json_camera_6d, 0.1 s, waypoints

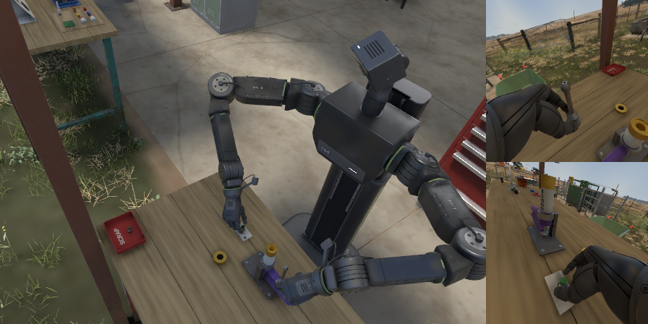R 0 221 1286, 34 73 60, -30 68 -66, 16, tips 13 20 105, 13 59 106, 6 36 62, -8 34 56, -18 33 50. L 102 310 957, -27 27 92, 90 -25 34, 7, tips 13 -26 105, 13 -53 105, 6 -38 53, -8 -36 47, -18 -35 43. Base. Camera 1930, 9 -67 -73
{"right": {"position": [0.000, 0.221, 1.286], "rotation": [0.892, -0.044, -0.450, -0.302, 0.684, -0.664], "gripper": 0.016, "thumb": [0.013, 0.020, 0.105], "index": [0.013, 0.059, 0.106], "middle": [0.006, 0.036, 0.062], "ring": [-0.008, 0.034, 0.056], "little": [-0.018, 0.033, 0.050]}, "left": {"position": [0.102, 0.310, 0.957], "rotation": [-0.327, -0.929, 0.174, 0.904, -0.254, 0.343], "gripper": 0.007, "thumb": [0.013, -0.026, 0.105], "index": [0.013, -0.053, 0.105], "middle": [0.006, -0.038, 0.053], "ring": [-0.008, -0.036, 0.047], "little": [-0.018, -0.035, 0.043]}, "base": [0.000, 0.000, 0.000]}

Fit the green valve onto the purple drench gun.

{"right": {"position": [0.000, 0.221, 1.286], "rotation": [0.892, -0.044, -0.451, -0.302, 0.683, -0.664], "gripper": 0.015, "thumb": [0.013, 0.020, 0.105], "index": [0.013, 0.060, 0.105], "middle": [0.006, 0.037, 0.062], "ring": [-0.008, 0.034, 0.056], "little": [-0.017, 0.033, 0.050]}, "left": {"position": [0.102, 0.310, 0.956], "rotation": [-0.327, -0.929, 0.173, 0.904, -0.254, 0.343], "gripper": 0.000, "thumb": [0.015, -0.038, 0.101], "index": [0.015, -0.040, 0.102], "middle": [0.005, -0.037, 0.055], "ring": [-0.009, -0.037, 0.047], "little": [-0.018, -0.034, 0.043]}, "base": [0.000, 0.000, 0.000]}
